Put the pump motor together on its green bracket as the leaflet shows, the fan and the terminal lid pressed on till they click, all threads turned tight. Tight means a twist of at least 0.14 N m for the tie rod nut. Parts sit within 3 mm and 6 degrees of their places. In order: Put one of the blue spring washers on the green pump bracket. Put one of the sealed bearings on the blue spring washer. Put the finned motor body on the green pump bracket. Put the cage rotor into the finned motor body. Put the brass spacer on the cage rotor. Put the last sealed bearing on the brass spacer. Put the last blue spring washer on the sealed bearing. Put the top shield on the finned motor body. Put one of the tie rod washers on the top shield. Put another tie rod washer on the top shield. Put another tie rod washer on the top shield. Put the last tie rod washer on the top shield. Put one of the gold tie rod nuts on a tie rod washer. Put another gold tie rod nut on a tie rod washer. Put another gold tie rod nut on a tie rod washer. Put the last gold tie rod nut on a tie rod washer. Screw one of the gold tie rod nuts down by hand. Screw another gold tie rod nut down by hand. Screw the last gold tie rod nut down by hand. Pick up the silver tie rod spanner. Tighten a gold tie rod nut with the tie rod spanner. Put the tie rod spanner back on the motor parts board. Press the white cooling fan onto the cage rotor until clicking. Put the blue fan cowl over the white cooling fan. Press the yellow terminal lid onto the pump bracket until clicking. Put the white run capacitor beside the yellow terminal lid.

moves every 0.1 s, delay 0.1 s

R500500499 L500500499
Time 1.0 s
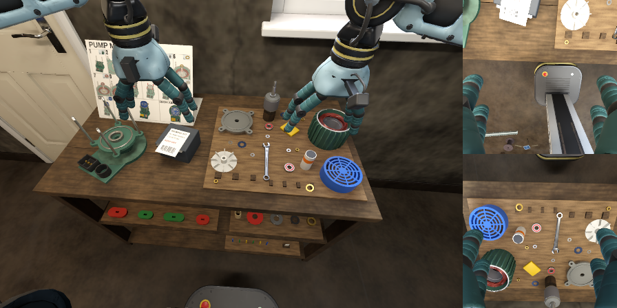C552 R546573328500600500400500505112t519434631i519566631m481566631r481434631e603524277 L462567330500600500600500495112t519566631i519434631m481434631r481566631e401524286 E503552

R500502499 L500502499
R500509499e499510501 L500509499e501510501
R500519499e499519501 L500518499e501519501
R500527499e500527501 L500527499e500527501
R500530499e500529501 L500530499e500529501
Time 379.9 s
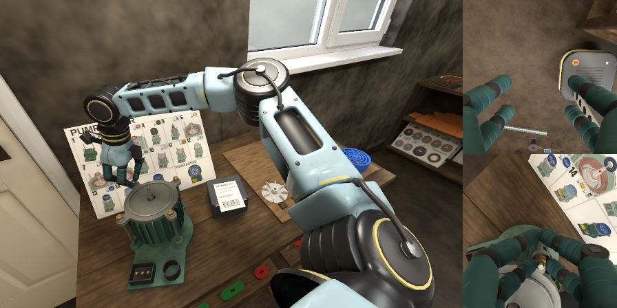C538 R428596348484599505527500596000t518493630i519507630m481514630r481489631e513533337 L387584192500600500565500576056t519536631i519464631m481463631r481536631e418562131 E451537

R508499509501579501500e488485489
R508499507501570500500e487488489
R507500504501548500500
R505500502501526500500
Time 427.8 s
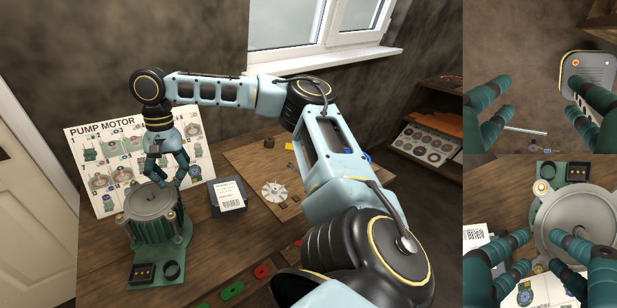C538 R462588340504598483403500474018t518483631i519517631m481517631r481483631e536542343 L387583192500600500565500576056t519536631i519464631m481463631r481536631e418562130 E451537

R501500512500431500500e482499499
R501500512500431500500
R501500512500431500500
R501500512501431500500
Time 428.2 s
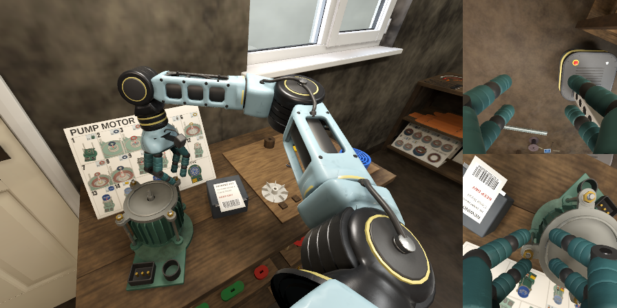C538 R462588344514598491447500415018t518483631i519517631m481517631r481483631e531541343 L387583192500600500565500576056t519536631i519464631m481463631r481536631e418562130 E451537

R501501512501431500500e496501500
R502501512501431500500e501499500
R502501512501430500500e505498500
R503502512501430500500
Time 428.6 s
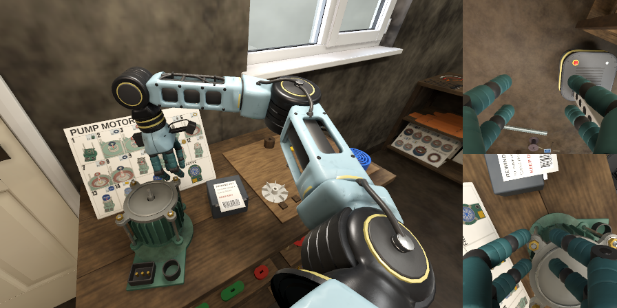C538 R462589348517599503521500402018t518483631i519517631m481517631r481483631e529542343 L387583192500600500565500576056t519536631i519464631m481463631r481536631e418562130 E451537

R503504512501431500500
R503508511500435500500
R503510510500442499500
R502509507500460500500
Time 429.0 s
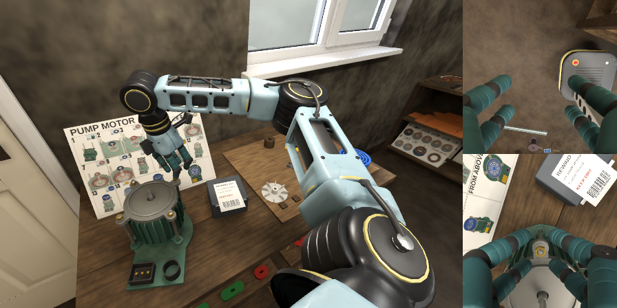C538 R462591352510599514581500442018t518483631i519517631m481517631r481483631e533543343 L387583192500600500565500576056t519536631i519464631m481463631r481536631e418562131 E451537

R502505504501477500500
R501502501
hold
hold
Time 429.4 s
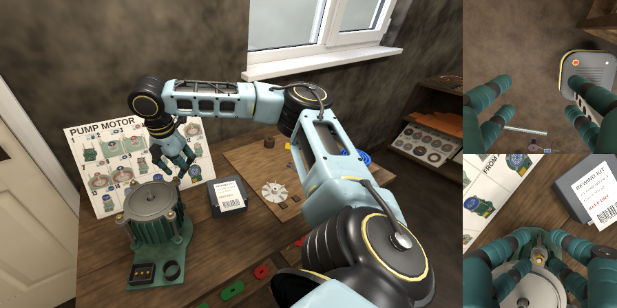C538 R462592354506598517594500466018t518483631i519517631m481517631r481483631e536545343 L387583192500600500565500576056t519536631i519464631m481463631r481536631e418562131 E451537

hold
R500503500500498500500
R499507500500495500500
R499510500500492500500
R499511500500491500500
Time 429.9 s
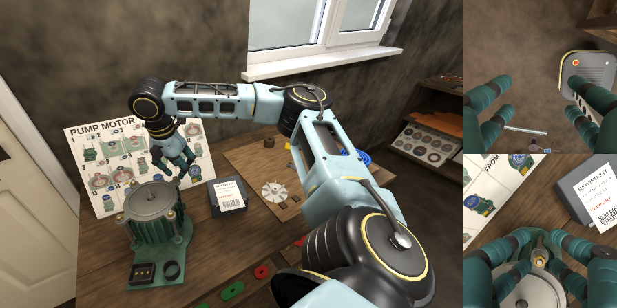C538 R462593354506598517595500468018t518483631i519517631m481517631r481483631e536545344 L387583192500600500565500576056t519536631i519464631m481463631r481536631e418562131 E451537

R500508500500493500500
hold
hold
hold
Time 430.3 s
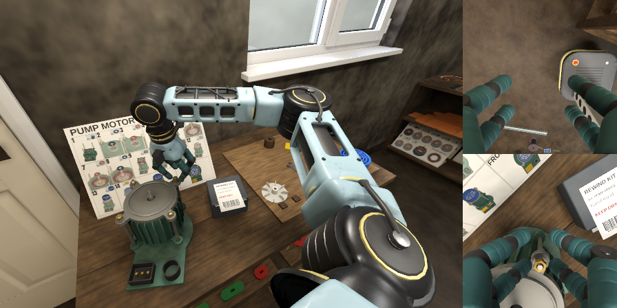C538 R462596354504598517597500476018t518483631i519517631m481517631r481483631e536546344 L387583192500600500565500576056t519536631i519464631m481463631r481536631e418562130 E451537

hold
Rt500506500i500494500m500494500r500505500
hold
Rt500506500i500494500m500494500r500505500
Rt500506500i500494500m500499500r500501500
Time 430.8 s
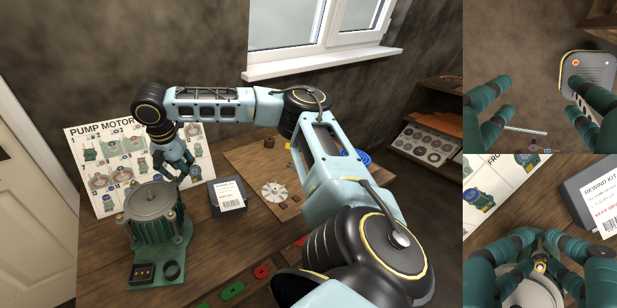C538 R462596354504598517597500476008t518488632i519512631m481514632r481486631e536546344 L387583192500600500565500576056t519536631i519464631m481463631r481536631e418562131 E451537

Rt500506500i500494500
Rt500505500i500494500
R502500499500513500500t500503498i500496498m500493497r500506498e497495499
R505500497500536500500t500507495i500488493m500484493r500515494
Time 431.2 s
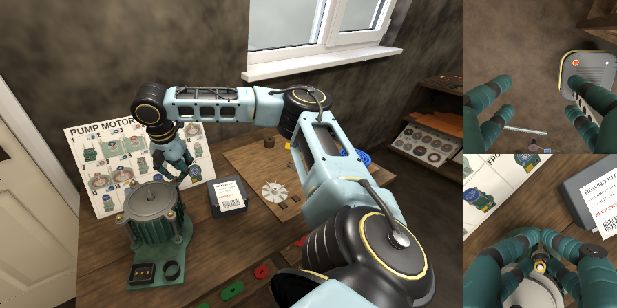C538 R462596354504598517597500476000t518494632i519507632m481514632r481486631e536546344 L387583192500600500565500576056t519536631i519464631m481463631r481536631e418562131 E451537

R507499495500558501500t500502498i500496497m500492497r500506498
R507499493500571501500
R507499492500577500500e488499500
R505499490500579500500m500493498e489499500
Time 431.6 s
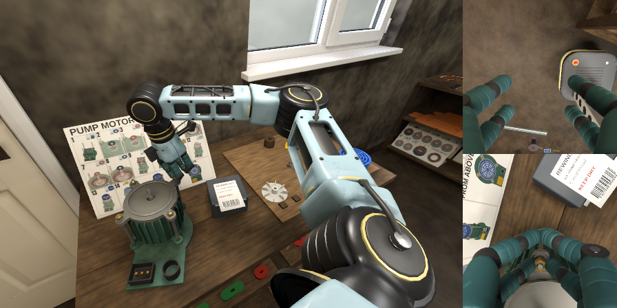C538 R464596353512599512567501425000t518494630i519507630m481513631r481487631e534545344 L387583192500600500565500576056t519536631i519464631m481463631r481536631e418562131 E451537

R503499489500579500500e492499500
R501500489500580500500e495500500
R499500489499580500500e499500500
R497500490499580500500e502500500
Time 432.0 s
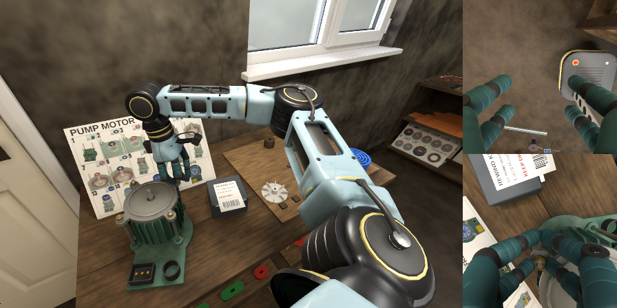C538 R465596350517599500497501400000t518494630i519507630m481513631r481487631e532545343 L387584192500600500565500576056t519536631i519464631m481463631r481536631e418562130 E451537

R495499491499579500500e505500500
R494499493500579500500e508500500
R492499495500579500500e510500500
R491500496499580500500i500497499e512500500
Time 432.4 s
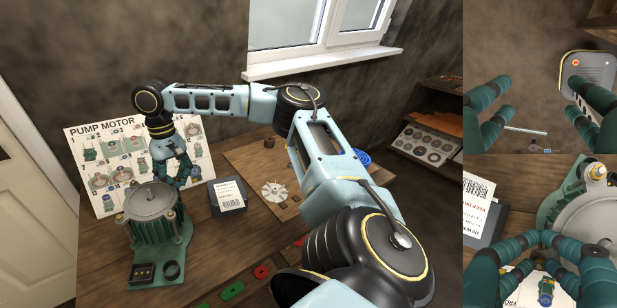C538 R462596346509599486415500447000t518494630i519507630m481512631r481486631e533545343 L387583192500600500565500576056t519536631i519464631m481463631r481536631e418562130 E451537

R491500498499580501500e513500500
R491500501499580501500e513501500
R491499503500579501500e514498499
R492499505500579501500
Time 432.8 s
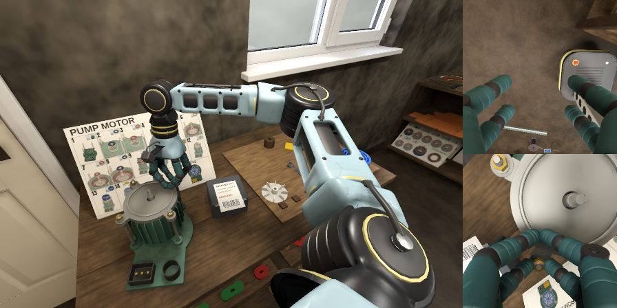C538 R459596346495599484405500531000t518494630i519507631m481511631r481486631e537545343 L387583192500600500565500576056t519536631i519464631m481463631r481536631e418562130 E451537

R493499506500579501500
R495500508500580501500
R497499509500580501500e507494498
R499499509500580501500
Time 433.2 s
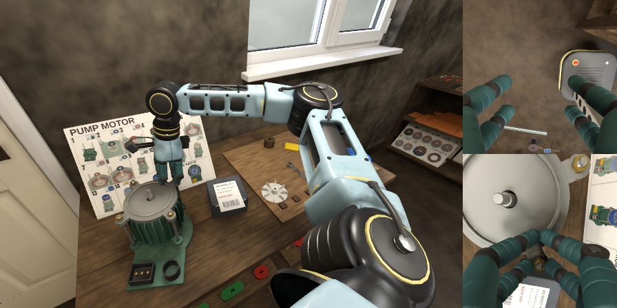C538 R456597348485599494463500593000t518494630i519507631m481511631r481486631e541545343 L387583192500600500565500576056t519536631i519464631m481463631r481536631e418562130 E451537

R501500509500580501500
R503500509500579501500
R505500508500579501500e494492499
R507500507501579501500
